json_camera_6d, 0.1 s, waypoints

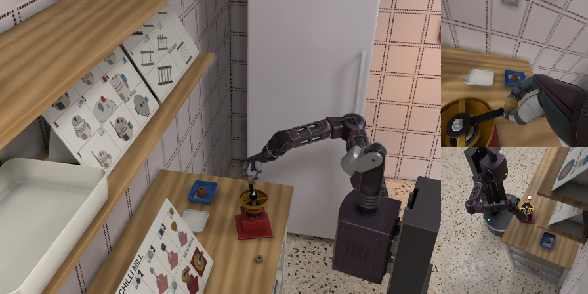R 113 120 1902, -19 96 21, -77 -28 58, 18, tips 13 21 105, 20 52 105, 6 52 105, -9 35 47, -18 35 43. Base. Camera 1281, -3 -85 -53
{"arm": {"position": [0.113, 0.120, 1.902], "rotation": [-0.612, 0.053, -0.789, -0.767, -0.280, 0.577], "gripper": 0.018, "thumb": [0.013, 0.021, 0.105], "index": [0.020, 0.052, 0.105], "middle": [0.006, 0.052, 0.105], "ring": [-0.009, 0.035, 0.047], "little": [-0.018, 0.035, 0.043]}, "base": [0.000, 0.000, 0.000]}

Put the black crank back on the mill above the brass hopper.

{"arm": {"position": [0.113, 0.120, 1.903], "rotation": [-0.613, 0.030, -0.789, -0.767, -0.262, 0.586], "gripper": 0.004, "thumb": [0.015, 0.038, 0.100], "index": [0.018, 0.043, 0.102], "middle": [0.005, 0.045, 0.102], "ring": [-0.009, 0.035, 0.047], "little": [-0.018, 0.035, 0.042]}, "base": [0.000, 0.000, 0.000]}
